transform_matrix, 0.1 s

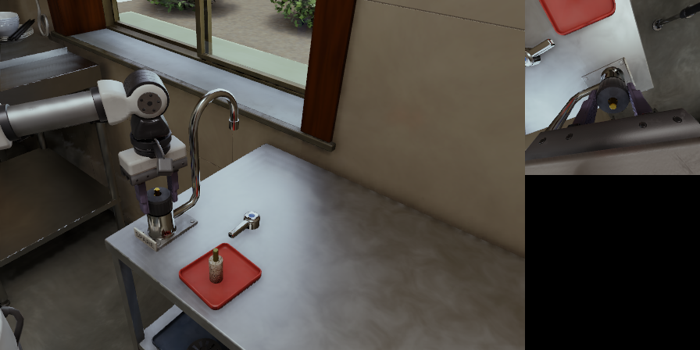R 607 254 87, 0 1 -100, -100 8 0, 51. Base. Camera 306 -305 584, 60 56 -57, 71 -70 5
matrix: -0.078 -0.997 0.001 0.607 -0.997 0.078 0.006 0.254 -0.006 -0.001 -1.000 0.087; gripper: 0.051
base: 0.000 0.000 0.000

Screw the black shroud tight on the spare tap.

matrix: -0.522 -0.853 -0.008 0.608 -0.853 0.522 0.004 0.256 0.001 0.009 -1.000 0.087; gripper: 0.041
